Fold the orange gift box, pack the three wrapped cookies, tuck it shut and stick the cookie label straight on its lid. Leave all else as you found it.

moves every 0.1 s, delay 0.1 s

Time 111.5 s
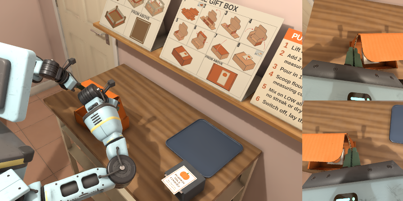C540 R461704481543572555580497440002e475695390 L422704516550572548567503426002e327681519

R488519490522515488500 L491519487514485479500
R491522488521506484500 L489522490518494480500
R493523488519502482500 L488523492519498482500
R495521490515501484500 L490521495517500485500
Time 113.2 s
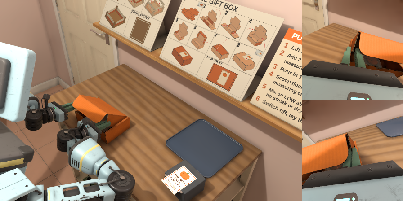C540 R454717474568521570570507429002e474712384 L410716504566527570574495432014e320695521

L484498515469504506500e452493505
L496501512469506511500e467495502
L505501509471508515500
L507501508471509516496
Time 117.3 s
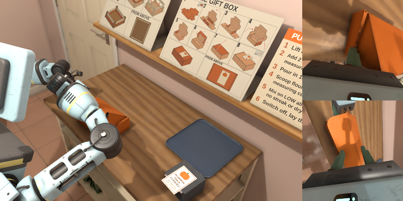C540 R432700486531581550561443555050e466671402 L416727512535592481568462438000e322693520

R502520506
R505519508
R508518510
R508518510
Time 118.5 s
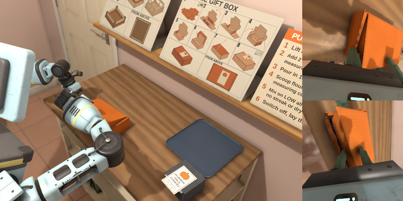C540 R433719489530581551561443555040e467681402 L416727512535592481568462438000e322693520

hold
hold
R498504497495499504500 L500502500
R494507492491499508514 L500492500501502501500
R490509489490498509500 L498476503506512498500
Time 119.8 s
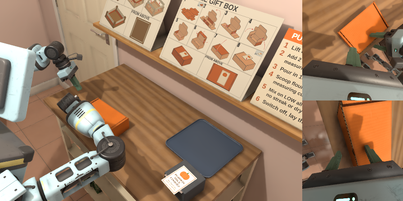C540 R428730483518590539565459564072e468688402 L418700515542590486472498404000e325682519

L508484499514530491500
L505491499508517495500
L502497500503505498500
hold
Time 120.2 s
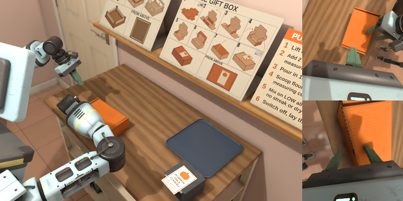C540 R428730483519590540565458563072e468688402 L421694514546587485441518421000e327681519

hold
L500501501500500500500
hold
R500500500
R500490500
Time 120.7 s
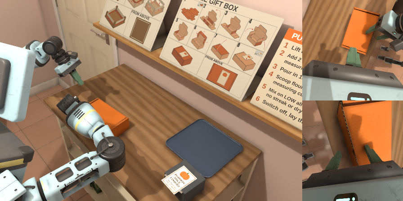C540 R428730483519590540565458563072e468688402 L421694514547587486441519421000e326681519

R506475495499500500500
R517460486501501496500 L500500500
R529461474503501494488e516475470 Le499497500
R538473463504502493500
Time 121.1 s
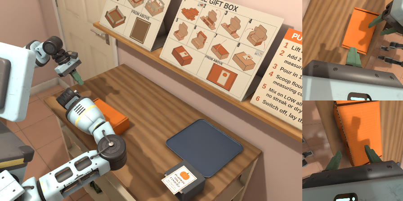C540 R435717477523588541564455562071e471680396 L421694515547587486441519421000e326681519

R543487455504502494482
R544496452504502494500
R545500451504503494497
R544501451504503495500e513507432
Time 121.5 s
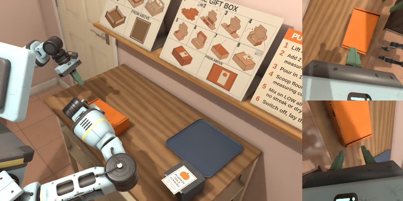C540 R454713457533583545561445557050e481681370 L421694515547587486441519421000e326680519

R543501451505503495497e507506427
R543501450505503495500
R543501450504503495497
R544501450504502495500
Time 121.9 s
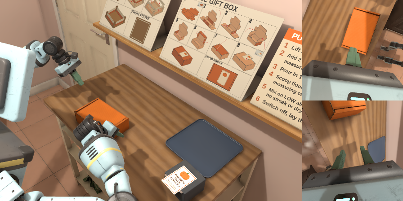C540 R472714436540577550559437550044e481684338 L421694515547587486441519421000e326681519

R544501451504502494497
R543501450504503494500
R543501450504503495497
R543501451505503495500
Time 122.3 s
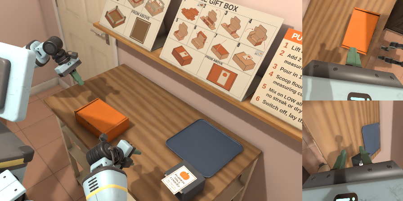C540 R491714414548570553555429544038e469688309 L421694515547587486441519421000e326681519

R544500451505503495497
R542500451504502495500e463503459
R536500459504502496496
R526500471503502497500
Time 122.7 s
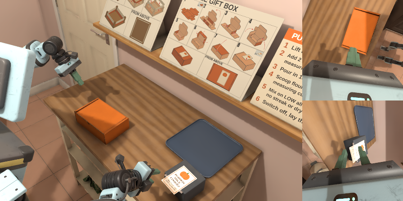C540 R509714394554563556552423537031e453689291 L421694514547587486441519421000e326680519

R515501483501501498500
hold
hold
hold
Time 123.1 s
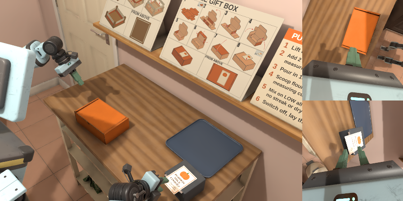C540 R512714390556561556550421536031e450688288 L421694515547587486441519421000e326681519

R500500500
R500501500501501499500
R501505501504500495500
R502510501506500490500
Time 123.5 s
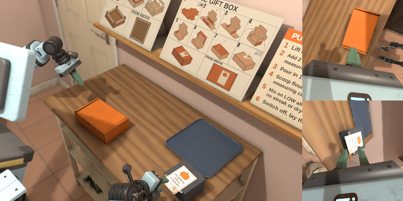C540 R513715390558558557548419533031e449689288 L421694515547587486441519421000e326680519

R502513501508500488500e490509492
R501514502509500487500
R501513502510499487500
R503513504509499487500
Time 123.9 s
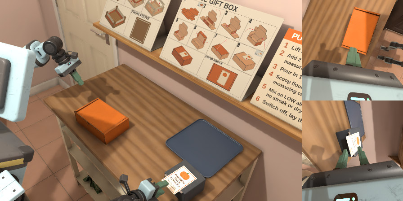C540 R513721391566538564532408522031e445693285 L421694515547587486441519421000e326680519

R509512508509499487500
R512509511507499490500
R513505511504500494497
R509501507502500497500
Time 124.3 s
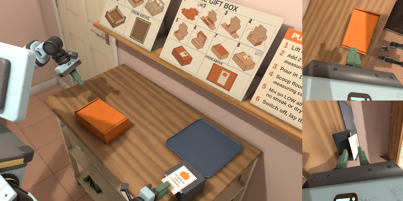C540 R518725395570522568518403513030e448700288 L421694515547587486441519421000e326680519

R504499502501500499471
R501498500
R500497500
hold
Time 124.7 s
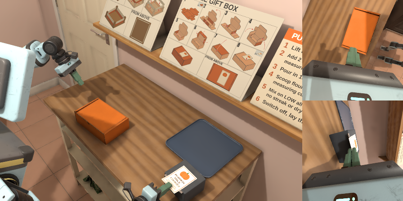C540 R519724396570520568517402512000e449700288 L421694515547587486441519421000e326680519

hold
R500499500
R500493500
R500484500
R499471500
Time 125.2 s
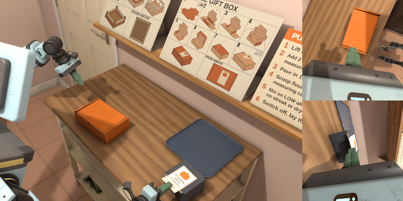C540 R519722396570521568517402512000e449699288 L421694515547587486441519421000e326681519

R497462502e500491499
R489465515500499500500e508493506
R480473531500498499500e519493515
R472486544500498499500e529491525
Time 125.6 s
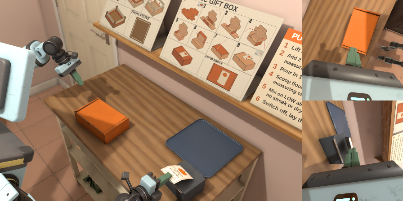C540 R515707400570521569517402512000e452695290 L421694514547587486441519421000e326680519

R466496552500497500500e536488534
R463499555500497500500
R463500554500497500500
R461500553500497500500
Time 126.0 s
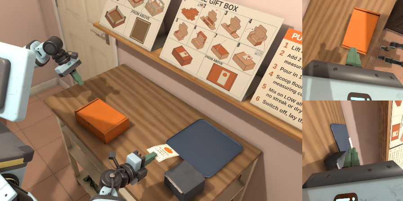C540 R501705422567521572516402513000e469689308 L421694515547587486441519421000e326680519

R460501552500496500500
R457500550500496500500e526484567
R455500548500497500500e520484570
R454500547500497500500e514485573
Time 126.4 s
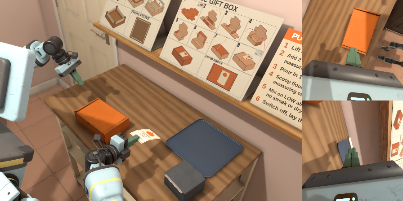C540 R483705444563520575515402514000e480682336 L421694515547587486441519421000e326680519

R454501546499497500500
R454499546500497500500
R453501546500497500500e493495573
R453501547500496500500e486495571
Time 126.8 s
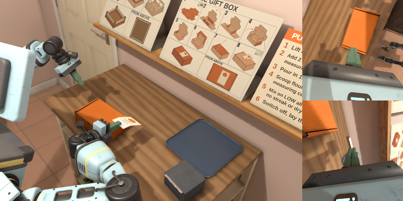C540 R463706464560521577515402515000e481679369 L421694515547587486441519421000e326680519

R454500547500496500500e481497565
R457502543500497500500e478500558
R462504537500497500500e477504549
R475510524e484506531
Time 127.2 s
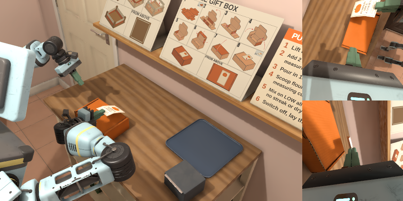C540 R444706483556520580514402515000e472679394 L421694515547587486441519421000e326680519

R489516510
R498510502
hold
hold
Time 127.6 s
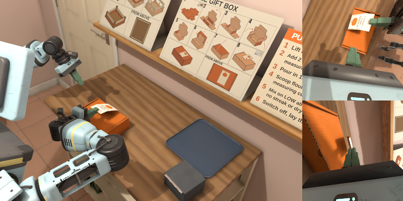C540 R439711487555520581514402515000e470681398 L421694515547587486441519421000e326680519

hold
R499500500500501500500 L509505496501500500500
R498501500500503500500 L521511491503499499500
R498506500 L536521484506498498500
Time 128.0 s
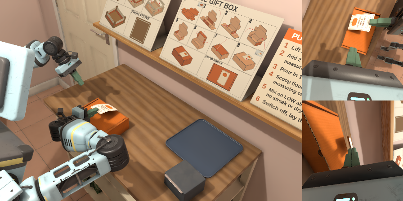C540 R439711488556520580514402515000e469682399 L424695513547587487441520421000e329681518

R500510500 L548528478508498498500
R500514499 L555531475509498497500
R499517498 L555531475509497497500
R497517497 L544535481507497497500e532509484
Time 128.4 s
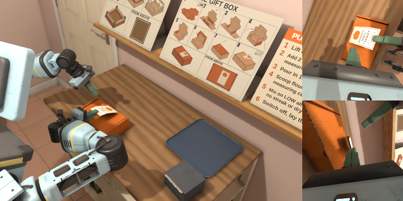C540 R438715487557520579514402515000e469685401 L444707504550586498445531423000e346685511

R496516496e499507503 L532537488505498498500
R495515496 L517533495503499498500
R496511497 L506526498
R498509498 L500521501
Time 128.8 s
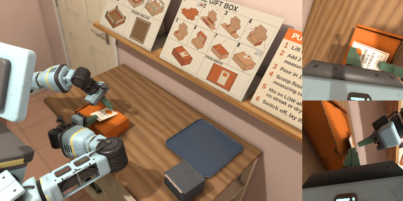C540 R437722486557520580514402515000e468689402 L456722499553585505447537423000e351690508

L500513501
L500508501
L500508501500500501500
hold
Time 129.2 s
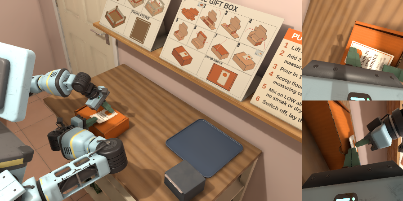C540 R437723485557520580514402515000e468689402 L456725499554584505448538424000e351691509

hold
L500508501
R499499498500500500510 L500509501
R494499490500500500509
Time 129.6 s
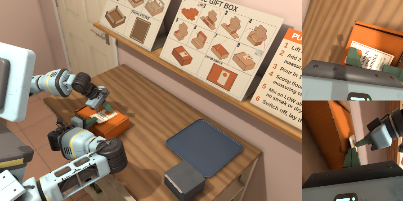C540 R437723485557520580514402515004e468689402 L456725499554584505448538424000e351691509

R486499480
R480502472e497503504
R482507474e496505506
R491521486e496513505
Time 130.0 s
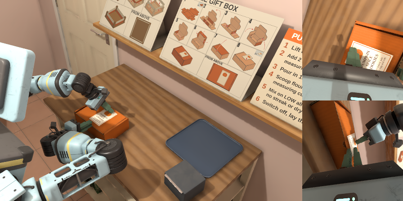C540 R430724475557520580514402515008e467691403 L455725499554584505447538424000e351692509

R501529500e497517503 L500509501
R509522508 L496509497499500503500
R510510510 L491509492497501504500
R507502506 L486509486495502505500
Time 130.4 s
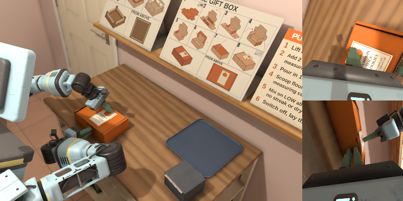C540 R431732476557520580514402514008e467695403 L454725497552585503447536423000e350691509

L482511481494503507500
L482511480494504508500
L482511479494504508500
L480511477493504508500
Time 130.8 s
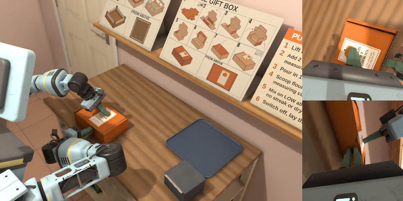C540 R431732476557520580514402514008e467696403 L448725492547588497442528424000e348692510

L481511478493504508500
R504501504 L483511480493504508500e498502501
L485510483494503506500
L490510487496502505500
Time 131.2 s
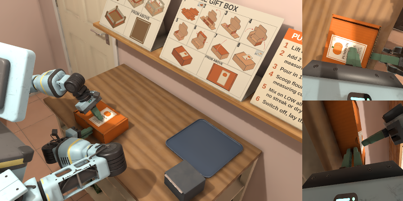C540 R431732477557520580514402514008e467695403 L442726485542590489438519424000e346692511

L494510492
hold
hold
L499499498
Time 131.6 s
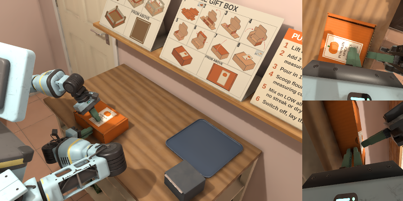C540 R431732477557520580514402514008e467696403 L441726484540591488437518424000e346692511

R503500503 L499488501499500502500
R499496499 L494475512500500500500
R493489493 L484467524501500499511
R493477494 L471468534
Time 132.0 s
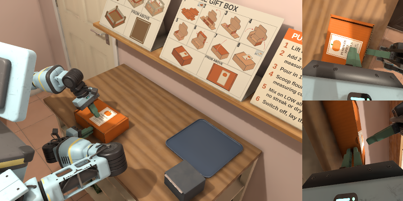C540 R431730476557520580514402515008e467695403 L438717489540591488437518425000e344688513

R497467498500500500516e501480499 L463472540499500500532e465488515
R499462503502500498500e500476500 L460475544499500501500e462489514
R498461505504500496533e497477503 L459475545500500501527e465490511
R497460506505500495500 L460476543e467492508
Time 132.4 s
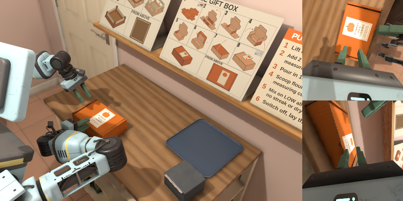C540 R430715476558516580511401512038e467686403 L422705508539591488437517424046e328684519

R496461506506500494532 L462477540499500501534e471493506
R496469506506500495500 L471482531e480492504
R497480504504500496500 L481491521e488496502
R499487502 L492493510
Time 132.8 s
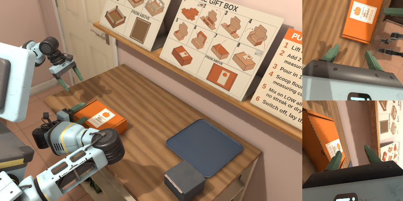C540 R428702479558506581504400505070e465679405 L409698522539591487437516424080e319681521

hold
hold
L500500500
hold
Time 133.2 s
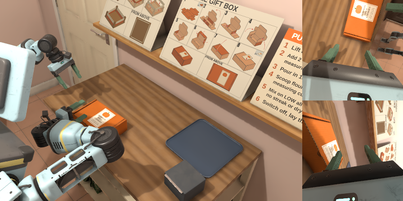C540 R428701479558505581504400504070e465678405 L408697522538591487437516424080e318681521

hold
hold
hold
hold
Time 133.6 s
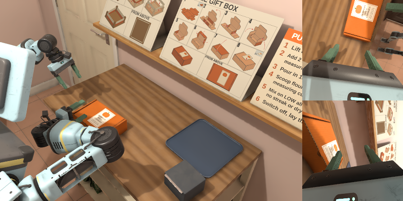C540 R428701479558505581504400504070e465678405 L408697522538591487437516424080e318681521

hold
hold
hold
hold
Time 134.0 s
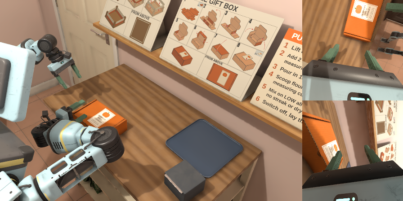C540 R428701479558505581504400504070e465678405 L408697522539591487437516424080e318681521

done
